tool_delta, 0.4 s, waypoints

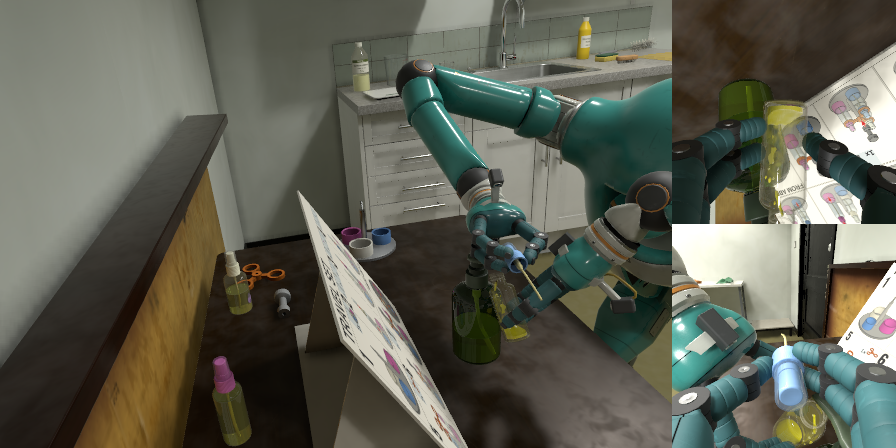R 217 338 609, -3 9 -100, -100 -4 3, 14, tips 0 -15 144, 12 15 145, -12 17 146. L 214 421 591, -63 75 19, -55 -26 -80, 28, tips 0 23 145, 12 -21 146, -12 -22 146. Base. Camera 527, -4 39 92, 99 11 0

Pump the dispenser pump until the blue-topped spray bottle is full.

R512500499500500502486t500528484i500477489m500475488 L500500500500500500485t500468484i500524490m500524490
